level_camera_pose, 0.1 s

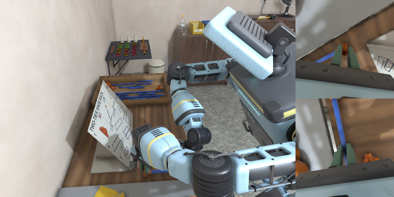R 108 733 531, -36 93 -3, -6 0 100, 11. L -37 717 519, -1 100 0, -77 -1 64, 15. Base. Camera 770, -2 55 83, 100 3 0
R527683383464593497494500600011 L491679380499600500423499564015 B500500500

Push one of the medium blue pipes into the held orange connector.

R526684383464593497494500600000 L491679380499600500424500564000
